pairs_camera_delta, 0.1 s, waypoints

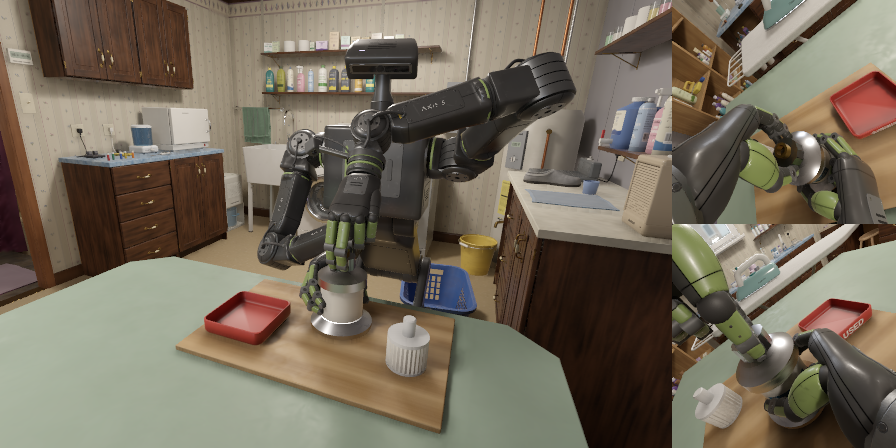R 11 130 605, 32 65 -69, -93 8 -35, 63, tips 15 9 124, 23 85 125, 7 87 126, -10 43 56, -22 42 51. L 12 56 582, -3 96 29, 28 -28 92, 34, tips 15 -22 124, 24 -70 126, 6 -70 125, -10 -43 56, -22 -42 51. Base. Camera 355, 2 -96 -29

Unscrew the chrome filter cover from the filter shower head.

R: position x=-1 y=+1 z=-1 rotation rx=+0.0 ry=+0.1 rz=-0.1 grip=-15 thumb thumb_x=+5 thumb_y=+57 thumb_z=-21 index index_x=-3 index_y=-34 index_z=-8 middle middle_x=-1 middle_y=-31 middle_z=-8 ring ring_x=+0 ring_y=-1 ring_z=+0 little little_x=+1 little_y=-2 little_z=+0 | L: position x=+0 y=-1 z=-1 rotation rx=+0.1 ry=-35.6 rz=-11.4 grip=-15 thumb thumb_x=+5 thumb_y=-28 thumb_z=-9 index index_x=-2 index_y=+16 index_z=-4 middle middle_x=-1 middle_y=+15 middle_z=-5 ring ring_x=+0 ring_y=+0 ring_z=+0 little little_x=+0 little_y=+0 little_z=+0 | base forward=+0 left=+0 turn_left=+0.0
